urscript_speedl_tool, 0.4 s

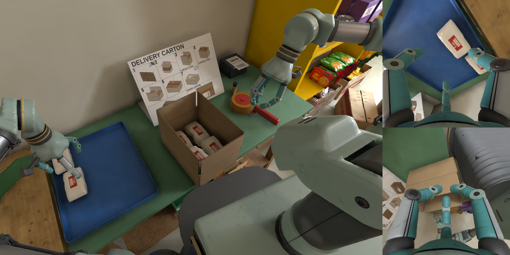R 214 475 490, -35 91 -24, -13 -30 -94, 20, tips 0 -18 146, 16 9 147, -15 9 147. L -413 584 321, 1 100 -1, -95 0 -32, 97, tips 0 56 147, 49 -28 147, -49 -28 147. Base. Camera 733, -1 78 63, 100 2 0

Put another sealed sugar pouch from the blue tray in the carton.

speedl(in_tool([-0.001, 0.001, 0.000, 0.00, 0.00, 0.00]), a=5) # right
rq_move(220) # right
set_thumb([0.000, 0.000, 0.000]) # right
set_index([0.000, 0.000, 0.000]) # right
set_middle([0.000, 0.000, 0.000]) # right
speedl(in_tool([-0.003, 0.012, 0.112, 0.00, 0.00, -0.04]), a=5) # left
rq_move(81) # left
set_thumb([0.000, 0.000, 0.000]) # left
set_index([0.000, 0.000, 0.000]) # left
set_middle([0.000, 0.000, 0.000]) # left
set_base([0.000, 0.000, 0.000])
